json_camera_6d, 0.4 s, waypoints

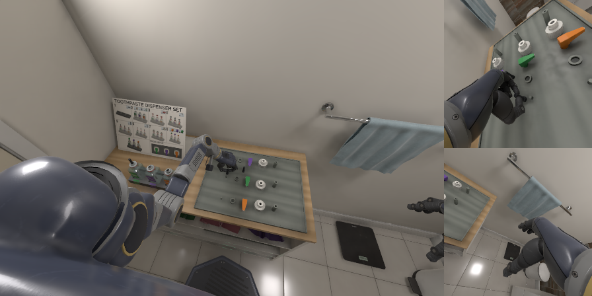R 490 199 401, 0 64 77, 36 -72 60, 96, tips 15 -12 123, 21 106 124, 4 106 125, -13 107 122, -28 104 102. L 32 121 861, 0 64 77, -100 3 -2, 0, tips 18 -34 106, 19 -55 108, 6 -43 70, -9 -40 63, -21 -40 56. Base. Head 26 50. Camera 771, 0 -64 -77
{"right": {"position": [0.490, 0.199, 0.401], "rotation": [-0.933, -0.275, 0.231, 0.359, -0.717, 0.597], "gripper": 0.096, "thumb": [0.015, -0.012, 0.123], "index": [0.021, 0.106, 0.124], "middle": [0.004, 0.106, 0.125], "ring": [-0.013, 0.107, 0.122], "little": [-0.028, 0.104, 0.102]}, "left": {"position": [0.032, 0.121, 0.861], "rotation": [0.038, 0.768, -0.640, -0.999, 0.032, -0.021], "gripper": 0.000, "thumb": [0.018, -0.034, 0.106], "index": [0.019, -0.055, 0.108], "middle": [0.006, -0.043, 0.070], "ring": [-0.009, -0.040, 0.063], "little": [-0.021, -0.040, 0.056]}, "base": [0.000, 0.000, 0.000], "head": [0.455, 0.874]}

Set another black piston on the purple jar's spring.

{"right": {"position": [0.490, 0.199, 0.401], "rotation": [-0.933, -0.274, 0.232, 0.359, -0.717, 0.597], "gripper": 0.096, "thumb": [0.015, -0.012, 0.123], "index": [0.021, 0.106, 0.124], "middle": [0.004, 0.106, 0.125], "ring": [-0.013, 0.107, 0.122], "little": [-0.028, 0.104, 0.102]}, "left": {"position": [-0.008, 0.096, 0.831], "rotation": [0.163, 0.758, -0.632, -0.987, 0.127, -0.102], "gripper": 0.000, "thumb": [0.018, -0.036, 0.105], "index": [0.019, -0.053, 0.107], "middle": [0.006, -0.043, 0.069], "ring": [-0.010, -0.041, 0.061], "little": [-0.021, -0.040, 0.056]}, "base": [0.000, 0.000, 0.000], "head": [0.456, 0.874]}
